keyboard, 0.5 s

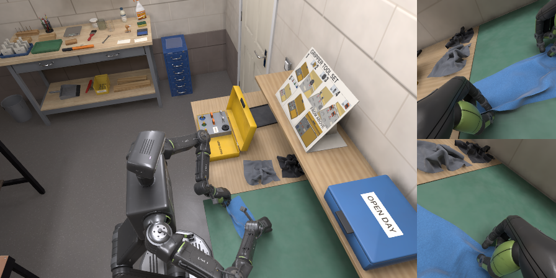R 183 1383 645, -18 97 16, 86 8 51, 3, tips 15 33 124, 16 59 124, 7 44 66, -10 41 59, -21 40 53. L 21 1377 777, 12 97 -19, -87 1 -50, 0, tips 16 -40 123, 16 -54 124, 7 -44 65, -10 -42 58, -21 -41 52. Base. Camera 1397, -4 73 68, 100 6 0

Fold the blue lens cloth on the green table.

R> a4 f1 s1 j1 x3 thumb 1 10 -3 index 2 -11 -3 middle 0 0 -3 ring 0 1 -1 little 0 1 -1
